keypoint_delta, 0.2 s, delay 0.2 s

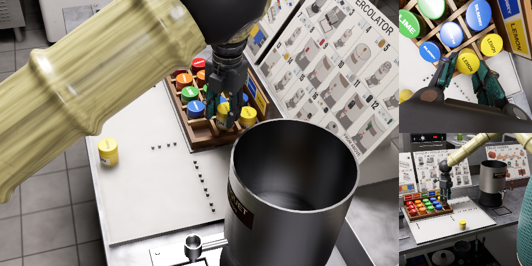R 73 750 850, 0 100 0, 85 0 -53, 43. Camera 842, 2 69 72, 100 -2 0

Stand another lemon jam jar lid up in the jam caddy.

R500524500507499496492499506
